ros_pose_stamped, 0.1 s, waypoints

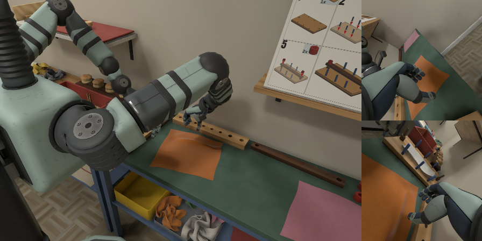R 558 -150 84, 0 0 -100, 12 99 0, 45, tips 13 10 104, 18 68 105, 3 68 105, -11 69 102. L 377 -58 121, -1 0 -100, -18 98 0, 45, tips 13 -11 105, 18 -68 105, 3 -68 105, -10 -69 102. Base. Camera -155 -554 694, 68 44 -58, 55 -83 2
right_pose: {position: {x: 0.5583, y: -0.1503, z: 0.0844}, orientation: {x: 0.062, y: 0.998, z: 0.002, w: 0.001}}
right_gripper: {position: 0.0452}
right_thumb: {thumb_x: 0.0127, thumb_y: 0.0103, thumb_z: 0.1044}
right_index: {index_x: 0.0177, index_y: 0.0681, index_z: 0.1051}
right_middle: {middle_x: 0.0032, middle_y: 0.0682, middle_z: 0.1050}
right_ring: {ring_x: -0.0106, ring_y: 0.0691, ring_z: 0.1019}
left_pose: {position: {x: 0.3770, y: -0.0578, z: 0.1209}, orientation: {x: 0.092, y: -0.996, z: -0.001, w: 0.007}}
left_gripper: {position: 0.0446}
left_thumb: {thumb_x: 0.0126, thumb_y: -0.0108, thumb_z: 0.1047}
left_index: {index_x: 0.0177, index_y: -0.0677, index_z: 0.1052}
left_middle: {middle_x: 0.0033, middle_y: -0.0682, middle_z: 0.1052}
left_ring: {ring_x: -0.0105, ring_y: -0.0691, ring_z: 0.1020}
base: {forward: 0.0000, left: 0.0000, turn_left: 0.000}

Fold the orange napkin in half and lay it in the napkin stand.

right_pose: {position: {x: 0.5652, y: -0.1551, z: 0.0843}, orientation: {x: 0.012, y: 1.000, z: 0.002, w: 0.003}}
right_gripper: {position: 0.0448}
right_thumb: {thumb_x: 0.0127, thumb_y: 0.0099, thumb_z: 0.1044}
right_index: {index_x: 0.0177, index_y: 0.0672, index_z: 0.1050}
right_middle: {middle_x: 0.0032, middle_y: 0.0669, middle_z: 0.1051}
right_ring: {ring_x: -0.0107, ring_y: 0.0689, ring_z: 0.1019}
left_pose: {position: {x: 0.3836, y: -0.1081, z: 0.1042}, orientation: {x: 0.085, y: -0.996, z: 0.002, w: 0.004}}
left_gripper: {position: 0.0451}
left_thumb: {thumb_x: 0.0126, thumb_y: -0.0099, thumb_z: 0.1043}
left_index: {index_x: 0.0177, index_y: -0.0679, index_z: 0.1052}
left_middle: {middle_x: 0.0033, middle_y: -0.0684, middle_z: 0.1050}
left_ring: {ring_x: -0.0105, ring_y: -0.0691, ring_z: 0.1019}
base: {forward: 0.0000, left: 0.0001, turn_left: 0.000}
